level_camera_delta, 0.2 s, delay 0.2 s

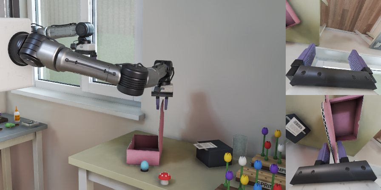R 94 393 1593, 0 100 0, -100 0 9, 24. L -290 239 1852, 0 100 0, -81 0 58, 94. Base. Camera 1573, 0 21 98, 100 -2 0

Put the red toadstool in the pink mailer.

R500495500500500500511 L500500500500500500460
